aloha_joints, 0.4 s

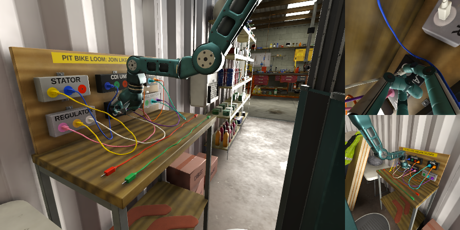R joints 8 22 73 -1 -85 9, 627 -93 77, 74 -22 -63, 61 -19 77, 20, tips 0 30 106, 9 5 148, -13 8 152. Torso joints 806. Base. Camera 203 560 267, 25 -93 -27, -97 -25 -2
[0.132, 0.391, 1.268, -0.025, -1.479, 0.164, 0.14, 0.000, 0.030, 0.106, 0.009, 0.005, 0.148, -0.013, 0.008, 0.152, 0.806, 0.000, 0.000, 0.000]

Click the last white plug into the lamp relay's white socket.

[0.135, 0.393, 1.265, -0.025, -1.470, 0.159, 0.04, 0.000, 0.030, 0.107, -0.007, -0.004, 0.138, 0.005, -0.003, 0.141, 0.806, 0.000, 0.000, 0.000]
